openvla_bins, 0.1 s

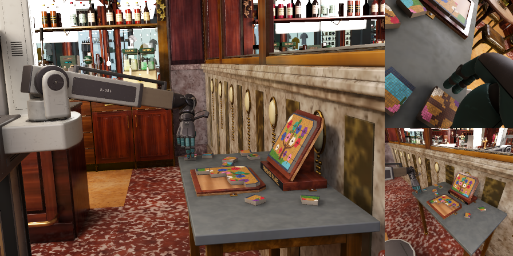R -6 106 1721, 4 98 17, -5 17 -98, 62, tips 15 8 122, 24 84 123, 7 86 123, -9 31 78, -18 32 70. Base. Camera 410, -4 -99 -16

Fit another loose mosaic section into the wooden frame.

128 130 128 128 127 128 149 128 128 128 128 127 128 128 127 128 128 128 128 128 128 128 128 128 128
